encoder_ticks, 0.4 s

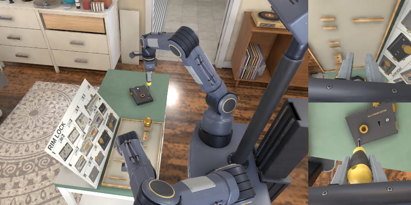R joints -26 41 -80 92 29 65 109, 424 -431 182, -1 -1 -100, 27 -96 0, 33. L joints 22 49 50 111 -58 34 -33, 452 3 116, 15 -49 -86, 98 -2 19, 22. Torso joints 566. Base. Camera 290 564 948, 7 -72 -69, -99 -12 3
1758,2519,1136,3098,2382,2786,3290,33,2298,2605,2619,3311,1394,2432,1668,22,566,0,0,2048

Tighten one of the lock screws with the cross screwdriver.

1751,2512,1134,3097,2371,2788,3247,0,2299,2604,2621,3312,1395,2433,1668,22,565,0,0,2048
